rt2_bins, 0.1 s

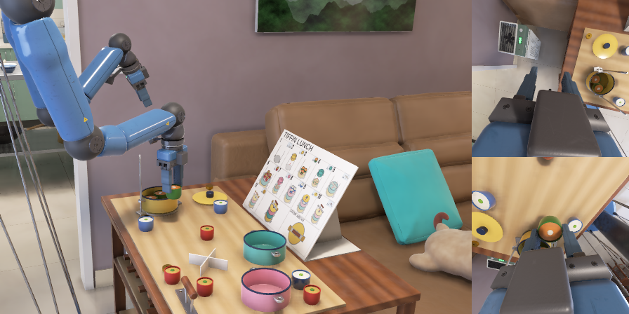R 466 4 941, 0 0 -100, -80 -60 0, 47. L 484 382 1131, 41 16 -90, 2 -99 -17, 51. Base. Camera 3 -1484 1539, 39 87 -31, 91 -40 3

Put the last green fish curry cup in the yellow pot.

0 130 147 130 127 129 127 151 128 128 128 128 128 128 117 128 128 128
